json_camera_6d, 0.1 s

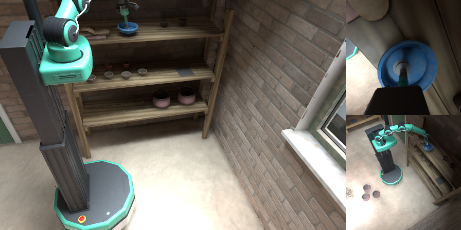R -301 -561 1614, -1 58 81, 22 -79 57, 0. Camera 1847, 5 -74 -67
{"arm": {"position": [-0.301, -0.561, 1.614], "rotation": [-0.975, -0.187, 0.124, 0.224, -0.790, 0.570], "gripper": 0.000}}

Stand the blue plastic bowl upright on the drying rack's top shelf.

{"arm": {"position": [-0.311, -0.567, 1.634], "rotation": [-0.974, -0.188, 0.123, 0.224, -0.799, 0.558], "gripper": 0.000}}
